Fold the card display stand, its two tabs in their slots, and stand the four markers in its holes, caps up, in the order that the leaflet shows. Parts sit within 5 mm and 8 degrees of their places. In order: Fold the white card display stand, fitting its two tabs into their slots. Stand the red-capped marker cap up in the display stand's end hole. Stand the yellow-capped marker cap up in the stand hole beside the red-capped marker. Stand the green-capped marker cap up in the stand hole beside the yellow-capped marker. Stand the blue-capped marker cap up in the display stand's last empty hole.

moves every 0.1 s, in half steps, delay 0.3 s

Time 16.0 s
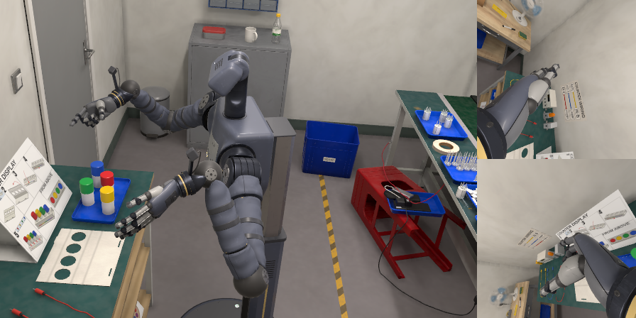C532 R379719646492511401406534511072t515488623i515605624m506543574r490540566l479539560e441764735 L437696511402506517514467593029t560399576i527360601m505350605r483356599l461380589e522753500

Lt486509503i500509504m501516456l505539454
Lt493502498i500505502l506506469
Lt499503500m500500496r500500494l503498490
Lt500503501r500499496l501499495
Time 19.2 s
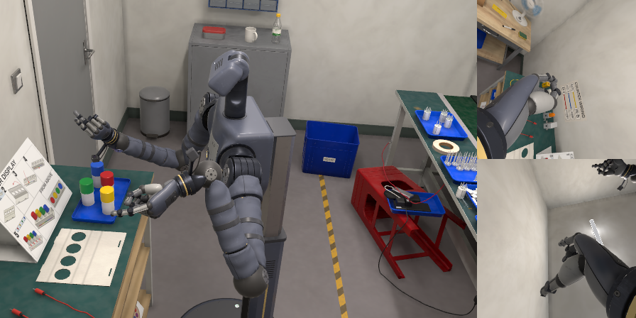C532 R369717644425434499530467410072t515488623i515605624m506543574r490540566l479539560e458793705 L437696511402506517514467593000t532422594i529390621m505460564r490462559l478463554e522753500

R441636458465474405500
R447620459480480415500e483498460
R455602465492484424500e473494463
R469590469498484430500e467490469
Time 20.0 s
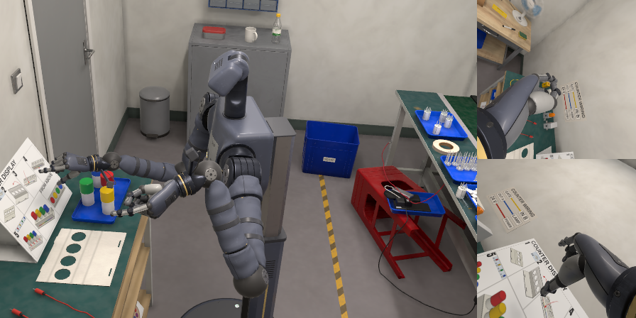C532 R346772630416550477468422446072t515488623i515605624m506543574r490540566l479539560e459796688 L437696511402506517514467593000t532422594i529390621m505460564r490462559l478463554e522753500

R517558470521474455500e459478475
R519550471527470463500e457476477
R521544475529466471500e457472479
R523538481529464475500e459472481
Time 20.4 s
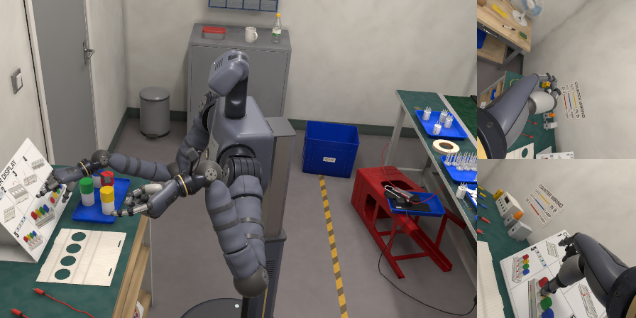C532 R348789622448580470449442436072t515488623i515605624m506543574r490540566l479539560e452793683 L437696511402506517514467593000t532422594i529390621m505460564r490462559l478463554e522753500

R526530487527464479500e461472481
R526522493526464483500e464472483
R524516495524464485500e466472485
R522510499520468485500e470474485
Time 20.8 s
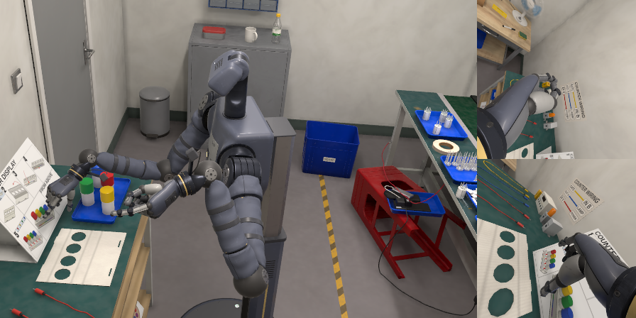C532 R354799617475594479456469415072t515488623i515605624m506543574r490540566l479539560e443787678 L437696511402506517514467593000t532422594i529390621m505460564r490462559l478463554e522753500

R522506501516472486500e474476487
R520502501512474488500e478478489
R516500502510478492500e482482491
R512498504508482494500e486484492
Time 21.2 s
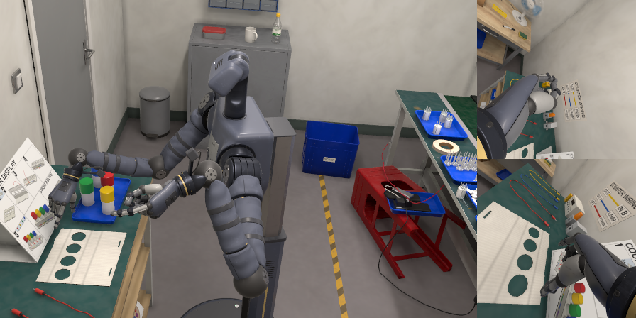C532 R360804616490599491478489403072t515488623i515605624m506543574r490540566l479539560e436782674 L437696511402506517514467593000t532422594i529390621m505460564r490462559l478463554e522753500

R510498504506486494500e490488494
R508498502504492496500
R504500502502496498500
hold
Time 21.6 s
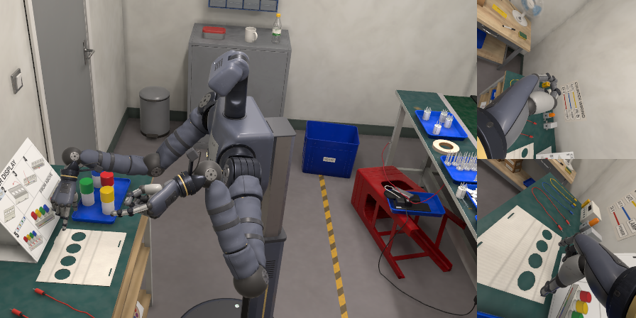C532 R364804617498600498494498400072t515488623i515605624m506543574r490540566l479539560e432778672 L437696511402506517514467593000t532422594i529390621m505460564r490462559l478463554e522753500

hold
hold
hold
R500520500t500505501i500490501e500502510 L490518496492506498500
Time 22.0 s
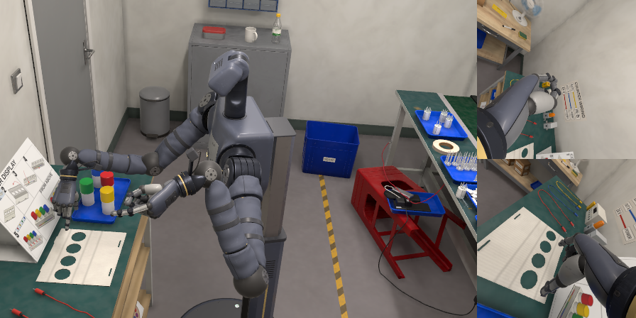C532 R365804617500600500498500400072t515488623i515605624m506543574r490540566l479539560e431777672 L437696511402506517514467593000t532422594i529390621m505460564r490462559l478463554e522753500

R500542500t500512501i500484500e501504522 L478538495484514498500
R500568502t500513501i500485496e499506534 L470562501476520497500
R500578502t500511498i500486486e497504534 L466578509468526497500
R502572502500500500500t500510492i501488484e501504522 L465588519464530495500
R502552502500500500500t500513484i501490488 L467590527464530495500
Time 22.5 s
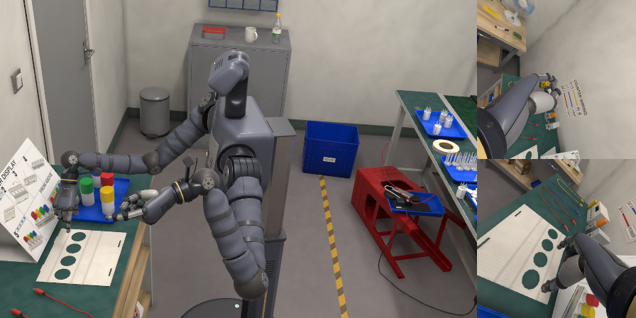C532 R365810617500600500498500400056t515497624i515591624m506543574r490540566l479539560e431777674 L434702511403509523520474594000t532422594i529390621m505460564r490462559l478463554e522758503

R502528500t500510485i501490496 L473592537462532495500
Rt501511490i501494499 L475592543462532495500
R500500500t501511496i500495500 L477590551462532495500e551512531
Rt500505500 L480590557462532495500e548498517
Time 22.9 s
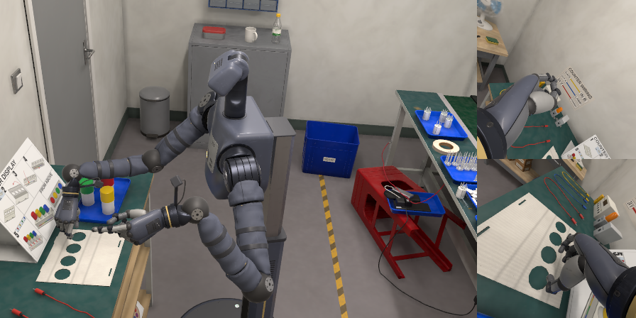C532 R365823618500600500498500400031t516513613i516575608m506543574r490540566l479539560e431778679 L427721516411521540540498591000t532422594i529390621m505460564r490462559l478463554e528774516

Rt500505499i501491497m500500498r500500498l500501498 L482590557462532495500e542488507
Rt501500500i500499500m500501500r500500499l501500500 L480590557462532495500e532480495
Rt501502500m500500501 L480590557462532495500e520474483
Rt500504498i500497499m500501500l501500500 L480592557462530495500e507470474
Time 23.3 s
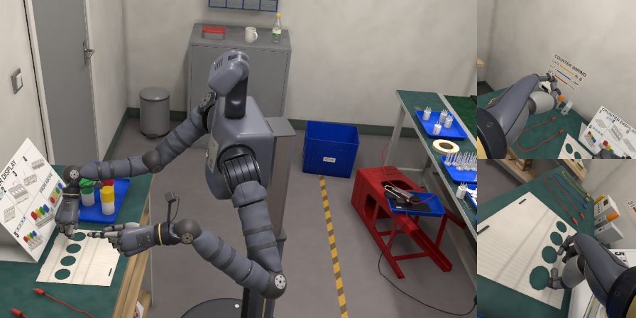C532 R365824618500600500498500400018t516523607i517569608m506543574r490540566l478539560e431778679 L422742528423537552561520576000t532422594i529390621m505460564r490462559l478463554e539778523

Rt500502500i500501501m500500501r500500501l500500501 L480590557462530495500e495468466
L480590559462532495500e481468463
Rm500500501 L480590557462532495500
Rt500499500i500501500 L482590557462532493500
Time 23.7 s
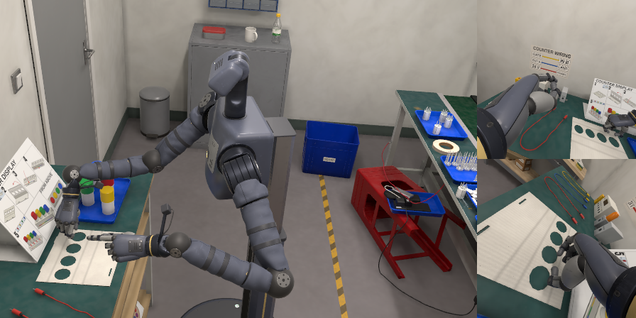C532 R365824618500600500498500400013t517527606i518565607m506544574r490540566l479539559e431778679 L418762540437555555577536552000t532422594i529390621m505460564r490462559l478463554e543773520

L482590557462532493500
Rl500500499 L480590557462532495500
L480588555462532495500
L480588555460532495500
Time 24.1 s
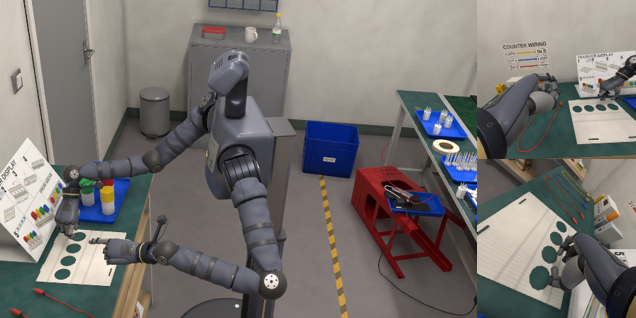C532 R365824618500600500498500400015t517526606i517568608m506544575r490540566l479539560e431778679 L415783553453573550588543520000t532422594i529390621m505460564r490462559l478463554e537767513

L480590555462532495500
L480590557462532495500
L482586555462530495500
L483582550466528495500
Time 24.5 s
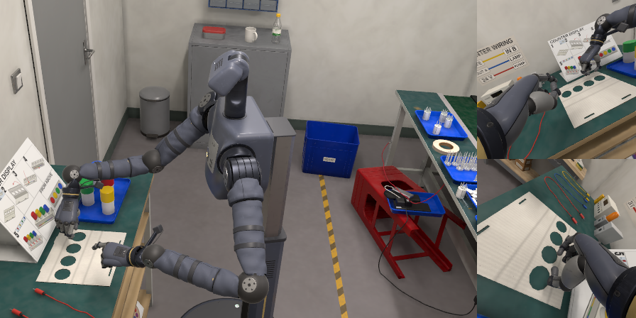C532 R365824618500600500498500400015t517526606i517568608m506544575r490540566l479539559e431778679 L411803564466587537590541486000t532422594i529390621m505460564r490462559l478463554e524769511

L489566540472522497500
L493546528480516499500
L498524514490510498500
hold
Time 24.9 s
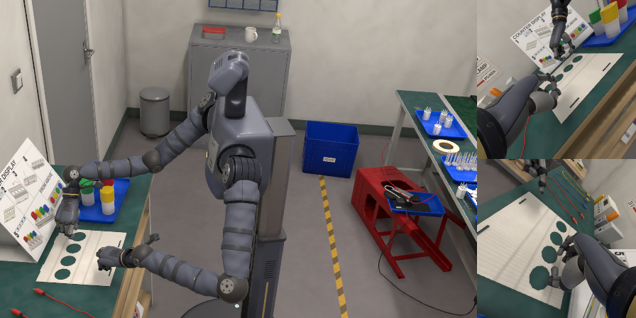C532 R365824618500600500498500400015t517526606i517568608m506544575r490540566l479539559e431778679 L408822575476595519585530457000t532422594i529390621m505460564r490462559l478463554e510776516

L500498500
hold
hold
hold
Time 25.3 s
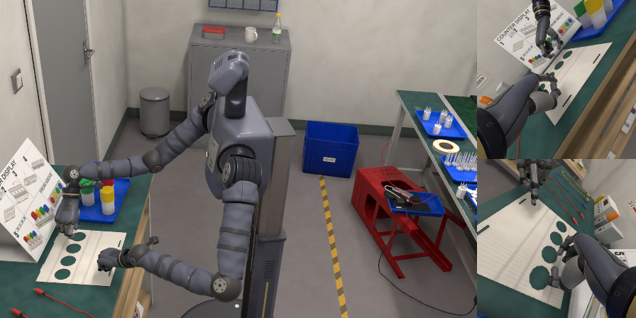C532 R365824618500600500498500400015t517526606i517568608m506544575r490540566l479539559e431778679 L407827577478597514583526450000t532422594i529390621m505460564r490462559l478463554e506778518

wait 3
R502514504 L500514504
R504530508 L502528508
R504532508500502500500 L502534506
R502526504 L502530502
R500522502 L502528500
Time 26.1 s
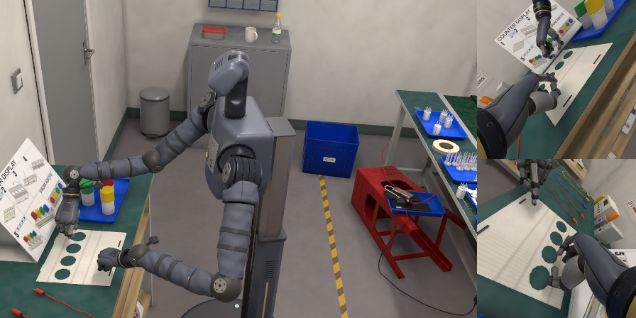C532 R365825618500600500498500400015t517526606i517568608m506544575r490540566l479539559e431778679 L407827577478597514583526450000t532422594i529390621m505460564r490462559l478463554e506778519

R500520500 L502526500
R500520500 L500526500
R500520498 L500526502
R500512500 L500528500
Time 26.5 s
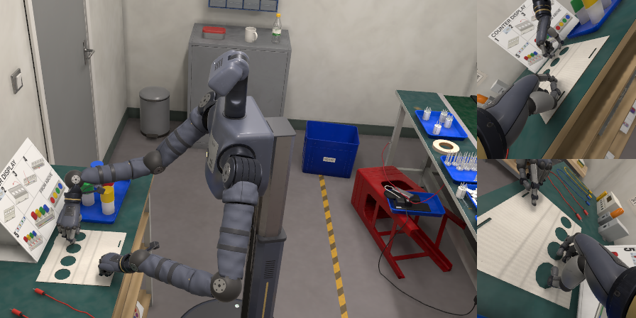C532 R366831619500600500497500400015t517526606i517568608m506544575r490540566l479539559e432779679 L407834578478597514583526450000t532422594i529390621m505460564r490462559l478463554e506780521

R500504500 L502534500
L500532500
R494504502 Li499503502
Li499507504
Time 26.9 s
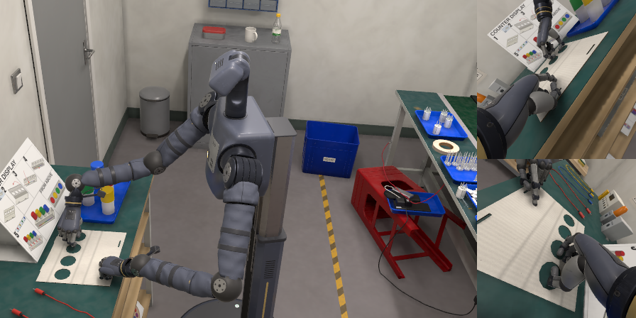C532 R366834619500600500498500400015t517526606i517568608m506544575r490540566l479539559e432779678 L407837578476596515582529451000t532422594i529387620m505460564r490462559l478463554e506781521

R494504502 Li499508504
Li499508503
Li499510504
Li499509504
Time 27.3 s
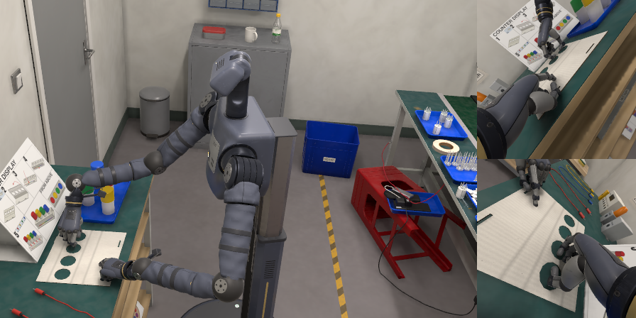C532 R366834619500600500498500400015t517526606i517568608m506544575r490540566l479539559e433779678 L407839578474595517581531451000t532422594i529384619m505460564r490462559l478463554e506781521

hold
R494504500 Li499510504
R492506498 Li499512505
R492504498
Li499513505
hold
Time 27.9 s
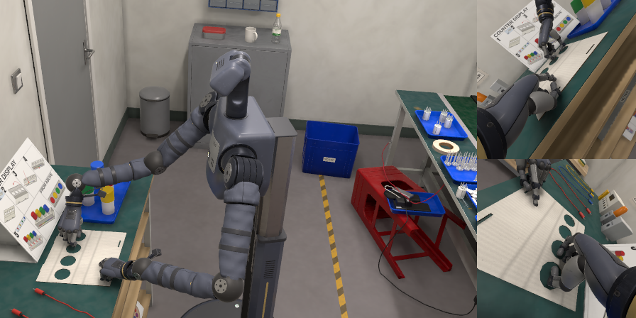C532 R366834619500600500498500400015t517526606i517568608m506544575r490540566l479539559e432779678 L407838578473595517581532451000t532422594i529386619m505460564r490462559l478463554e506781521

hold
R494510500 Li499513505
R492514500t500504500i500496500 Li499514505
R494512500t500505500i500495500
R494506500i500495500
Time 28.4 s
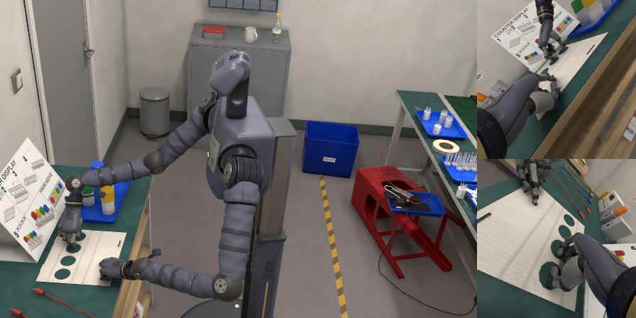C532 R366835619500600500498500400015t517526606i517568608m506544575r490540566l479539559e432779678 L407838578473595517581532451000t532422594i529387620m505460564r490462559l478463554e506781521

Ri501495500
Ri501495500 Li499514504
Rt501502500i501495500
Rt501503500i499500500 Li499515504
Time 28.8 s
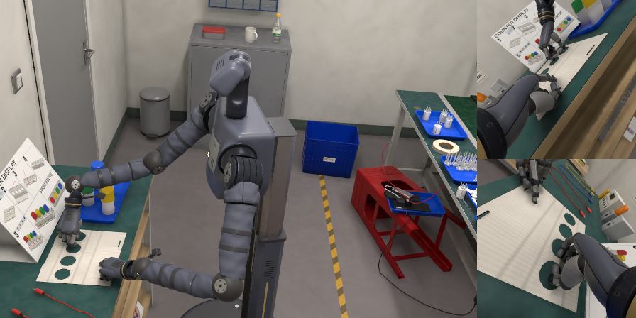C532 R365836619500600500497500400008t517530606i518563608m506544575r490540566l479539559e432778677 L407838578473595517581532451000t532422594i529388621m505460564r490462559l478463554e506781521

Rt500504500i499501500 Li498516505
Li498516505
Rt500503500 Li498516505
hold
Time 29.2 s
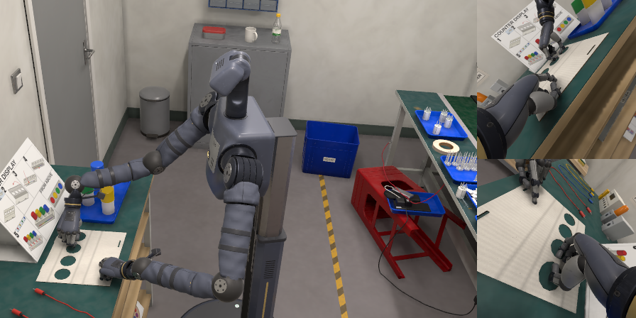C532 R365836618500600500498500400005t518533606i518561608m506544575r490540566l479539559e432778677 L407838578473595517581532452000t532422594i529389620m505460564r490462559l478463554e506781521

Rt500502500 Li499517505
hold
Rt500501500
Rt500499499i500497499m500500499r500500499 Li498517505
Rt501505496i502492496m500500497r500500497l500501498
Rt502511492i503486492l501500497 Li498518505
Rt502515490i504482489m500500497r500500497l501501497
Rm500500497r500500497l501501498
R496502502500500500500t502516490m500500497r500500497l500500498
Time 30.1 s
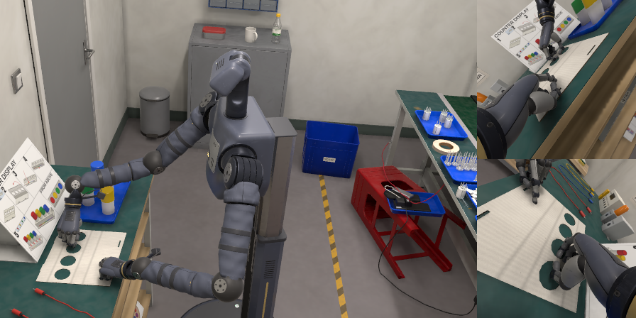C532 R365836619500600500497500400000t518537605i518562608m506544573r490540564l478539558e432778677 L407838579473595517581532452000t532422594i529389621m505460564r490462559l478463554e506781521

R496500502500500502500m500500497r500500497l500500498
R496496502500500508500m500500497r500500497l500500498 Li498518506
R496494502500500512500m500500497l500501498
R498490502500500516500m500500497r500501497l500501498
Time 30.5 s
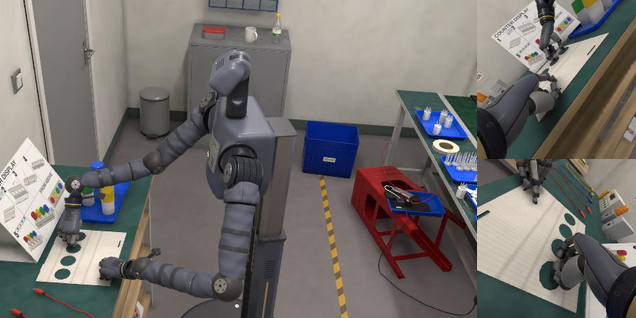C532 R365836619499600500498500400000t518538605i518562608m506544569r490540561l479540555e432778677 L407838579473595517581532452000t532422594i529390621m505460564r490462559l478463554e506781521

R498486502501500522500 Li498517505
R500482502501500528500m500501497l500501498e533528537 Li498518505
R502478502501500534500r499501499e529524551
R506476502499500538500e526518563 Li498518504
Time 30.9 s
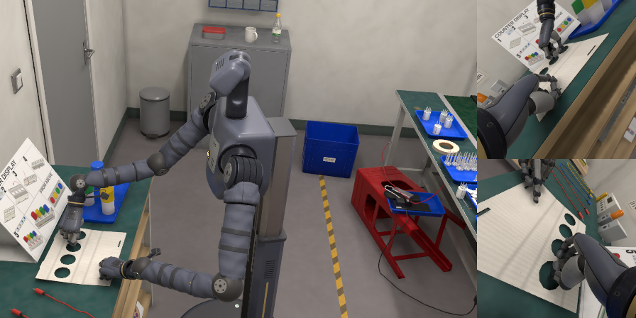C532 R365834619489599501498501400000t518538605i518562608m506544565r490541558l478541552e435782680 L407838579473595518581533452000t532422594i529390622m505460564r490462559l478463554e506781521

R508474502499500538500e530516557
R512474500499500538500r500502499 Li498516504
R512474498499500540500 Li497517504
R516474498499500540500
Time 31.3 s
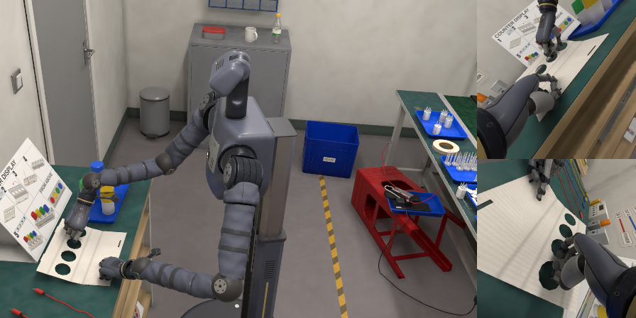C532 R366829619464593502498501400001t518538606i518562608m506545563r490542556l478542551e441787689 L407838579473595518581533452000t532422594i529390622m505460564r490462559l478463554e506781521

R518474497499500540500
R520476497499500540500
R520480497501498540500 L504530496490500488500i497517505
R522482497501498540500
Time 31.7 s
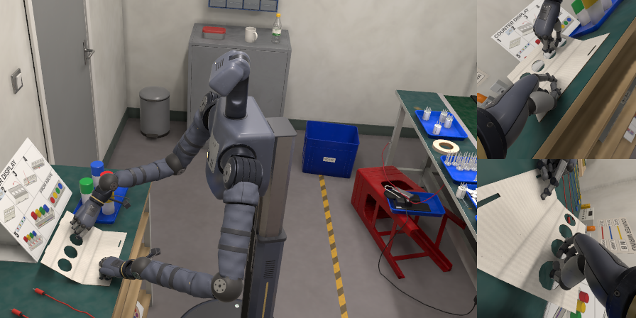C532 R369824619439579502497501400001t518538606i518561608m506545563r490543556l478542551e450791697 L406838579473595518581532451000t532422594i529390621m505460564r490462559l478463554e506781521

R522484497499500540500
R522486497499500536500
R520490497501500532500 Li498517505
R516492498501500524500
